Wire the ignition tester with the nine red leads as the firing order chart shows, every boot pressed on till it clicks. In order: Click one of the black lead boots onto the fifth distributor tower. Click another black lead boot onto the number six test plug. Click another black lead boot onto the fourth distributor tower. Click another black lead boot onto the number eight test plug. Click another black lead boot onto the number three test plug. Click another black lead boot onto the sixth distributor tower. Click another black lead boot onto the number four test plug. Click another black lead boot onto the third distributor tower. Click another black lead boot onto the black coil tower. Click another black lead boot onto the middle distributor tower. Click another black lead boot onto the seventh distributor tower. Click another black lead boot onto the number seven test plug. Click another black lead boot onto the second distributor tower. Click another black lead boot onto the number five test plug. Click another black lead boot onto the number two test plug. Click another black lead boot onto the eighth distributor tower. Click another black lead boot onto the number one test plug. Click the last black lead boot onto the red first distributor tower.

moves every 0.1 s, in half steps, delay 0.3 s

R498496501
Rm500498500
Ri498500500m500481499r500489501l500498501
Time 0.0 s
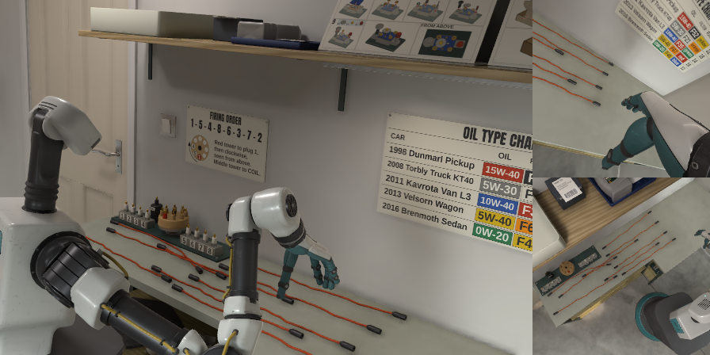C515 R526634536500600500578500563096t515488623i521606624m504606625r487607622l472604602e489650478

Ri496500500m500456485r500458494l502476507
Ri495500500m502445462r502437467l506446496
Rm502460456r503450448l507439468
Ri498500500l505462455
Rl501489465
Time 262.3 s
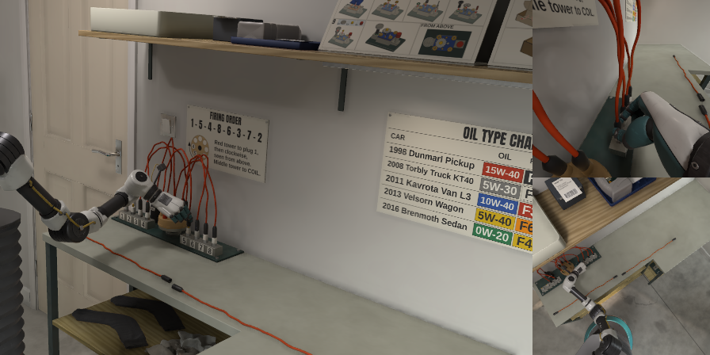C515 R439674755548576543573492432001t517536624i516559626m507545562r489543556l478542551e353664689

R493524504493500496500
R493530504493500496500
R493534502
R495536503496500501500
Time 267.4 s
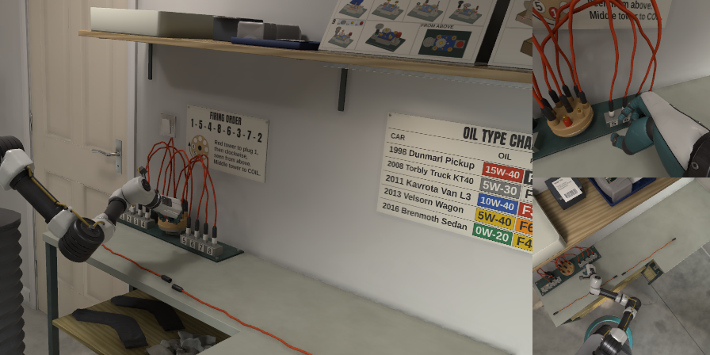C515 R426670740490580559596493525015t515526624i515568625m506543574r490540566l478539559e381651630

R504508493497458503500
R506508493497458503500
R505508495498460501500
R505508495498458501500
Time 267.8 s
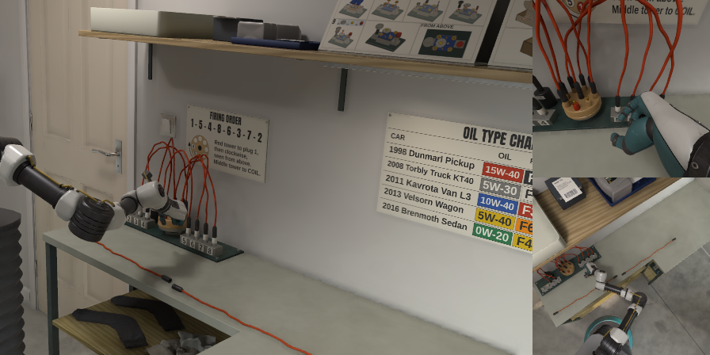C515 R426672738473581552585495552015t515526624i515568625m506543574r490540566l478539559e389633623

R503510495498458501500
R501510494500456502500
R501512494500456502500
R501512494498458501500
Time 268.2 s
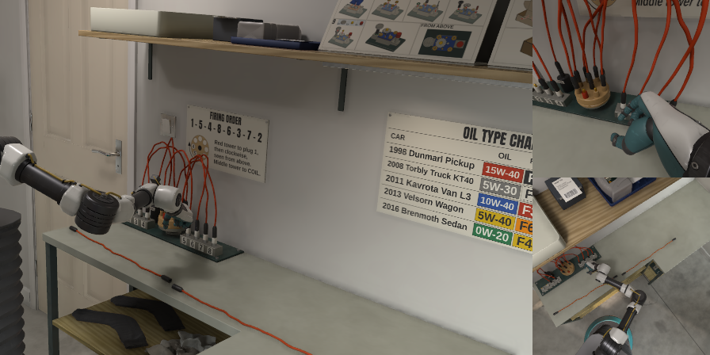C515 R427675736459582541568497574015t515526624i515568625m506543574r490540566l478539559e392629626

R501512496498464501500
R499508496498474501500
R499504498500484500500
hold
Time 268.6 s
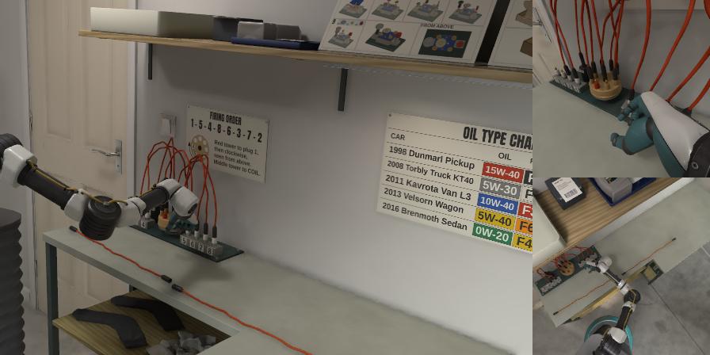C515 R428678735448581527544499590015t515526624i515568625m506543574r490540566l478539559e392636636

hold
hold
B499500496
B496498484
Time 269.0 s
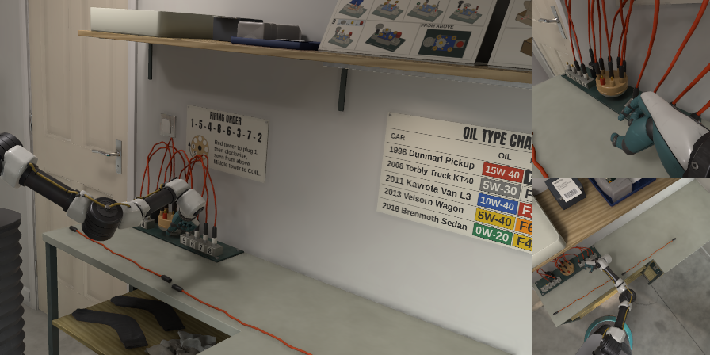C515 R428679734445581521535499594015t515526624i515568625m506543574r490540566l478539559e391639643

R497496497 B492497467
B489496451
B486495440
B484494434
B484494434
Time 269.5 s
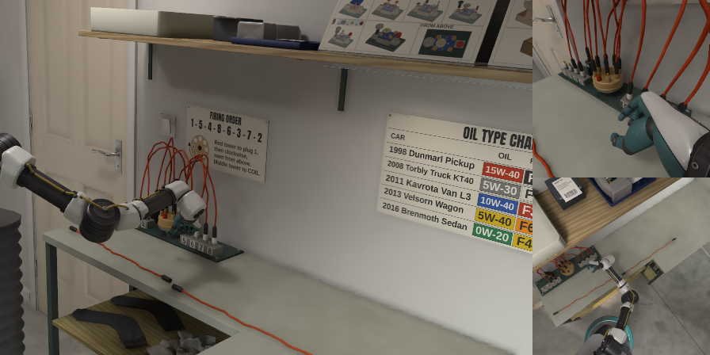C515 R431679726446581524540500592015t515526624i515568625m506543574r490540566l478539559e390639635

B486494439
B488495450
B492497465
B496499482
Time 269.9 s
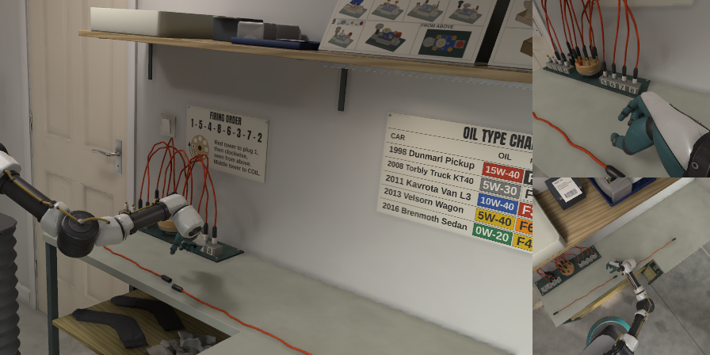C515 R440679687452581534556499583015t515526624i515568625m506543574r490540566l478539559e383639607

hold
hold
hold
hold
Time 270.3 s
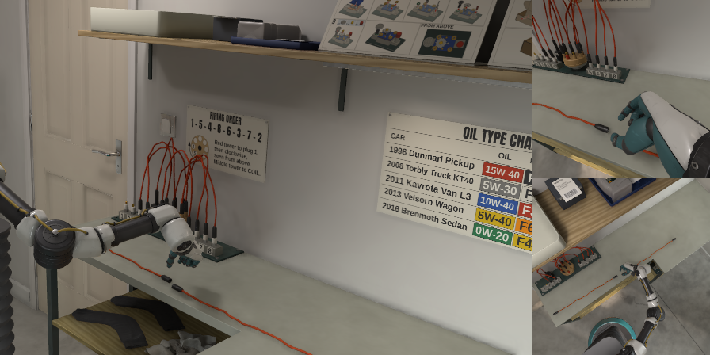C515 R442679664456581539565499576015t515526624i515568625m506543574r490540566l478539559e376639591

hold
hold
hold
hold
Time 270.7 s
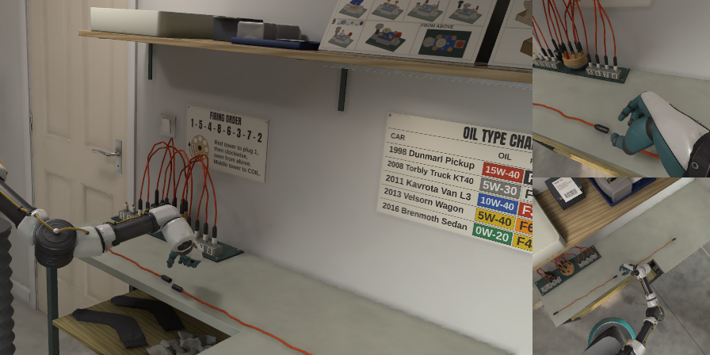C515 R442679665456581539565499576015t515526624i515568625m506543574r490540566l478539559e376639592

R495492486
R497492470
R502512459500502500500
R508538461500502502500
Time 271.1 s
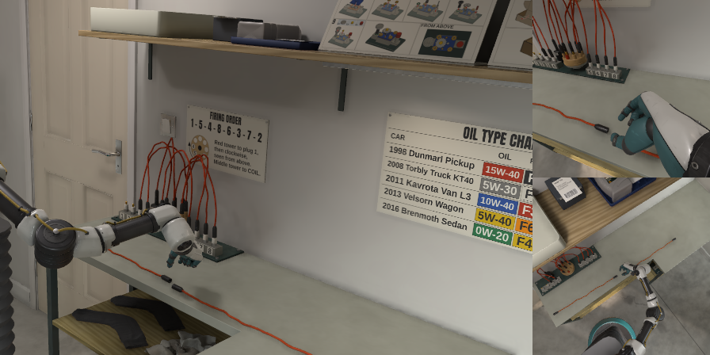C515 R442679665456581539565499576015t515526624i515568625m506543574r490540566l478539559e376639592

R509546480
R506538500
R502520507
hold
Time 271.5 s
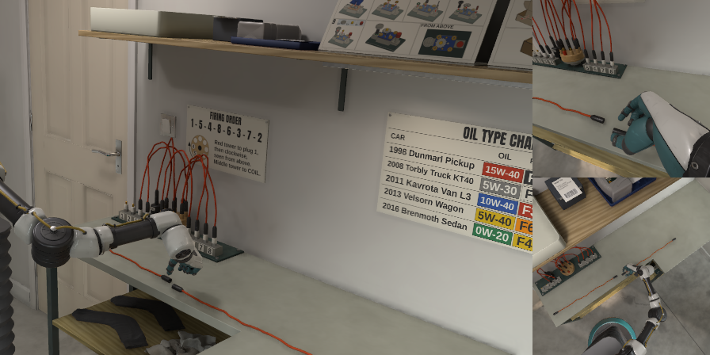C515 R443683658456581539566500575015t515526624i515568625m506543574r490540566l478539559e376637589

hold
hold
hold
hold
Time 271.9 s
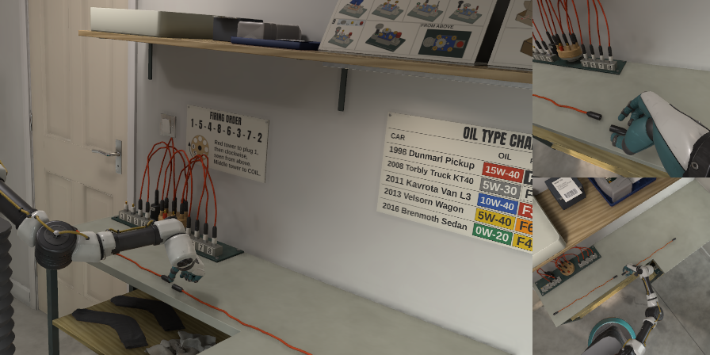C515 R444688659455581539566500575015t515526624i515568625m506543574r490540566l478539559e376641593

R498496500
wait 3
R501506504
R504516509
R503526511499500498500
R501528511
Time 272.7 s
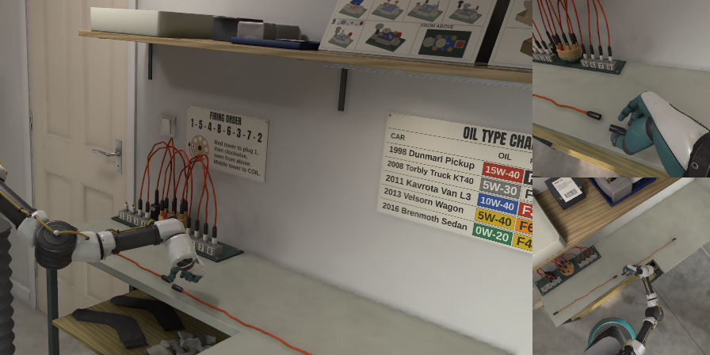C515 R444688658455581539566500575015t515526624i515568625m506543574r490540566l478539559e376641593

R501526504
R500522502
R498518500
R496512501
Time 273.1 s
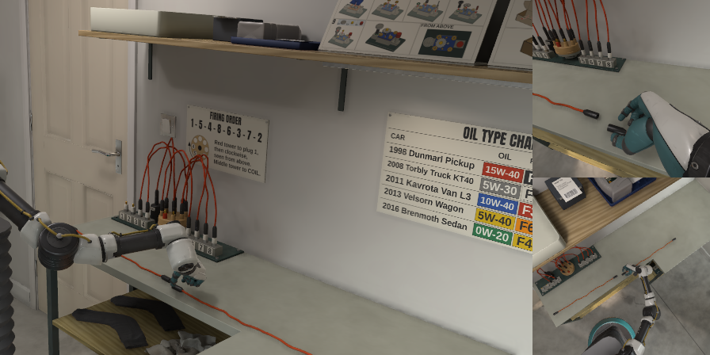C515 R446693660456581538566500576015t515526624i515568625m506543574r490540566l478539559e376644598

hold
R496500499
hold
Rt499504500i500495500
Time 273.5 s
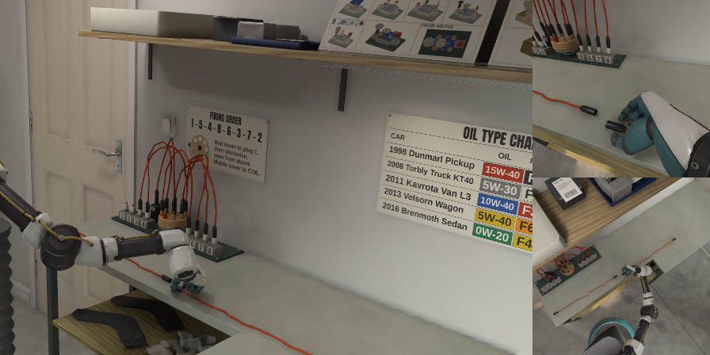C515 R446697660456581538566500576015t516526624i515568625m506543574r490540566l478539559e376645601

hold
Ri500495500
Rt499504500i500494500
Rt499504500i500494500
Rt499504500i500493499
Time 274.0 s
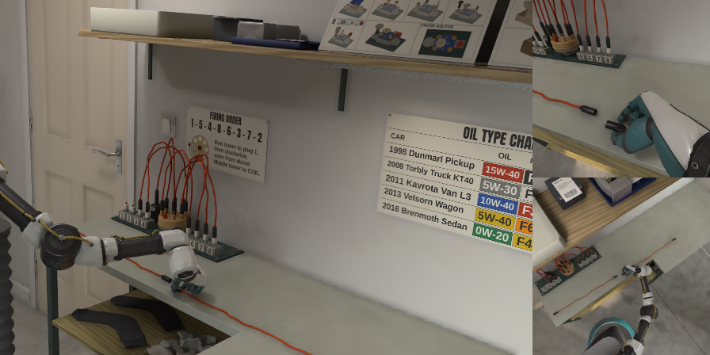C515 R446697660456581538566500576011t516528624i516565626m506543574r490540566l478539559e376645601

Rt499504500i501493499
Rt499501499i500497499
Rt499507498i501492497m500500499r500500499l500500499
Rt500513496i502486495m500500497r500500497l501500497
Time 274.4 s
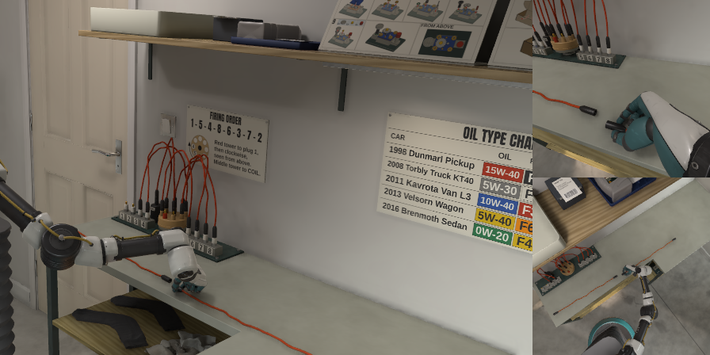C515 R446697660456581539566499576005t516531625i516559626m506544574r490540566l478539559e376645601

Rt500518494i503483493
Ri503484494m500500497r500500497l501501497
R496496501m500500497r500500497l501501498
R496488501m500500497l501501498
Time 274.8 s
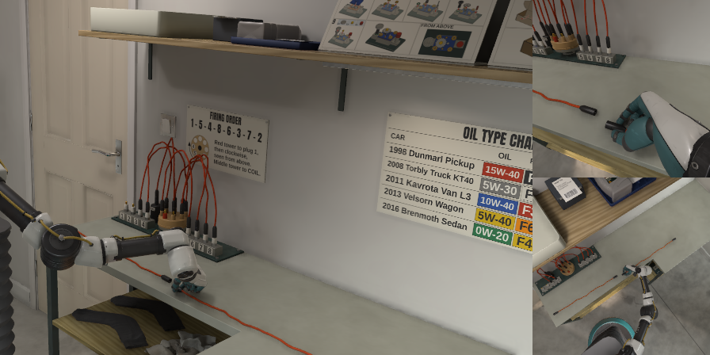C515 R446697660456581538566500576004t516532624i516557625m506544572r490540564l479539557e376645601

R496482501t500516495m500500497r500500497l500500498
R498478500t501511497i501488496m500500497l500500498
R496480499t501507498i500493498m500500497r500501497l500500498
Rm500500497r500501497l500501498
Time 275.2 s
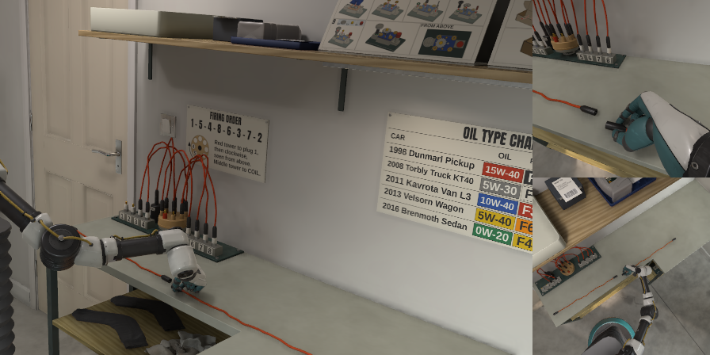C515 R446696660456581538566500575003t515533624i517557625m506544569r490540561l479540555e376645601

Rm500500497
Rm500501498r500501499l500501499
hold
hold
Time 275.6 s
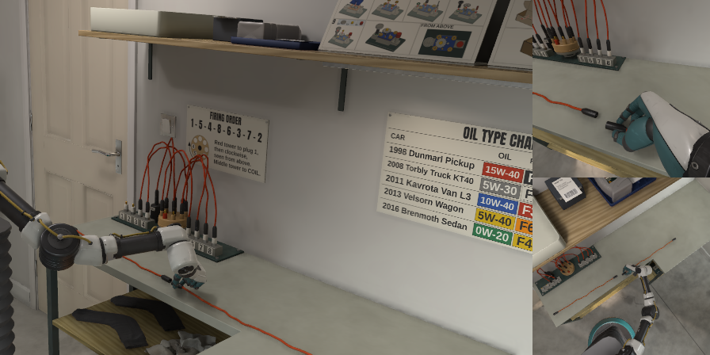C515 R446694660456581538566500575004t515532624i516558626m506544565r490541558l479541552e376644599

hold
hold
R496496501
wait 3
R496482501499498496500t502512497i502488496r500501500
R495466503496496491500t503516495i503484494r500501499
R492446506493492480500
R489436512490490473500t503517495i503483494m500500499
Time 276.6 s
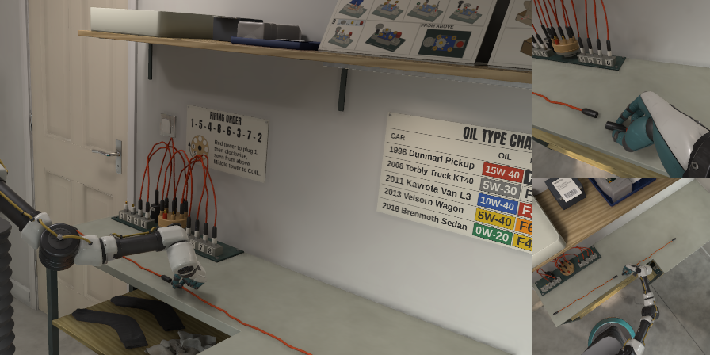C515 R446694661456581538566500575004t515532624i516558626m506545564r490542557l478541551e376644599

R482438522490486466500
R475446533489486464500
R471460542489486464500
R472468544489486462500
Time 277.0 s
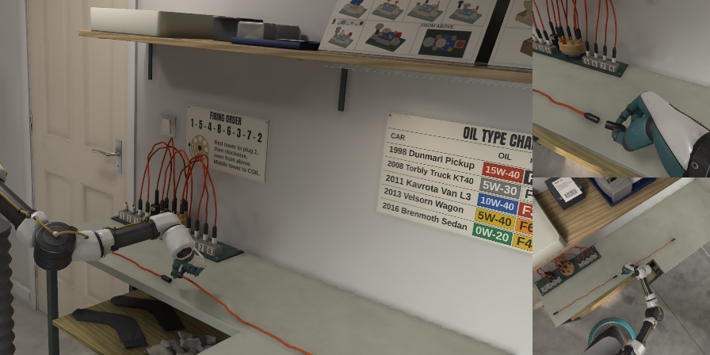C515 R445685662467589532561495579004t516533624i517558626m506545563r490543557l478541551e375641593

R472476544489484462500
R473480543489484464500
R473482543489486464500
R473486543489486464500
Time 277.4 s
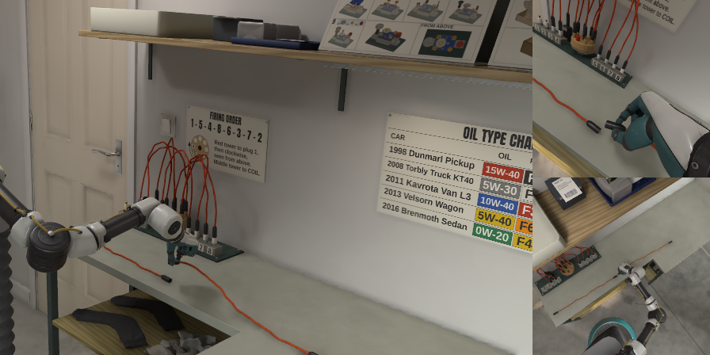C515 R441678670488597522550487586004t517533624i517558626m506545563r490543557l478541551e373640588

R471488542489486462500
R471490542489486462500
R471490540489484462500
R473490541487484464500
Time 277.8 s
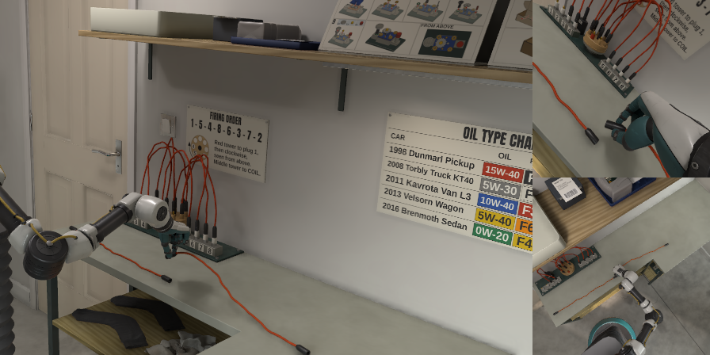C515 R437675677510599514537483591004t517533624i517558626m506545563r490543557l478541551e370647591

R473490541487486464500
R473492543489486464500
R473492543489486462500
R473492543487486462500
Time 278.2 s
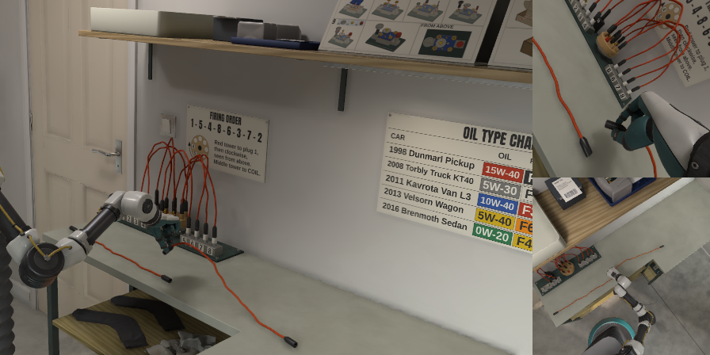C515 R433674685534594508523483596004t517533624i517558626m506545563r490543557l478541551e364658600

R471492542487486462500
R470492544487484464500
R469492548489484464500
R468490552489486462500
